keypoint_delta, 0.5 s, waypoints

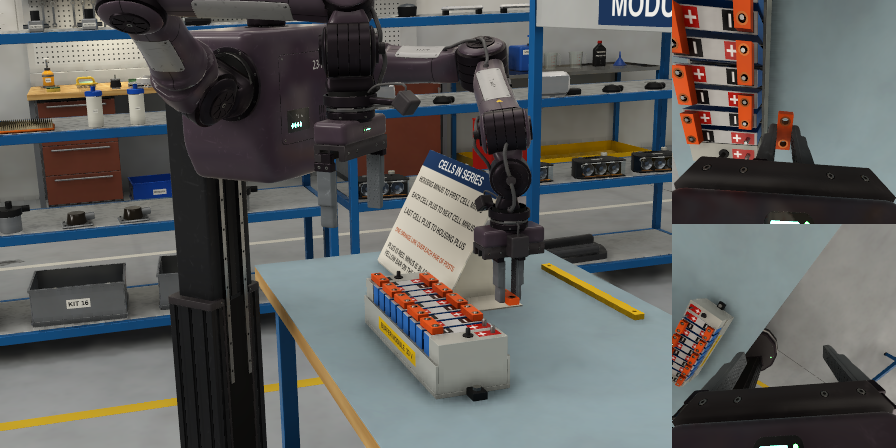R 14 273 1180, 0 100 0, -52 0 -85, 110. L 280 507 1494, 0 100 1, 97 0 26, 19. Base. Camera 638, -1 24 97, 100 3 0

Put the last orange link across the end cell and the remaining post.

R500500500 L455505435482501492519501502 B500500500
